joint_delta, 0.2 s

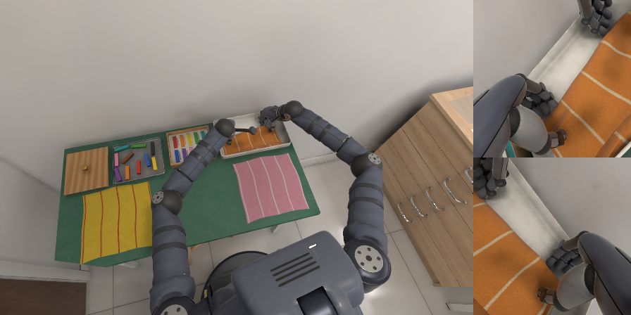R joints 77 40 -77 73 -109 58 -165, 687 -232 20, -5 -2 -100, 94 33 -5, 34, tips 15 23 125, 21 71 125, 4 72 125, -13 72 122, -27 74 109. L joints 72 3 -68 61 45 -72 37, 668 -56 20, -6 2 -100, -95 31 6, 34, tips 15 -22 124, 21 -71 125, 4 -71 125, -13 -72 122, -27 -74 109. Torso joints 534. Base. Camera 110 106 924, 45 -16 -88, -28 -96 3

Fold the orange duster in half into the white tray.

R498498499495501499498500t500500500i500500501m500500501r500500500l500499500 L498498499495500502498501t500500500i500500500m500500500r500500500l500500500 B500500500
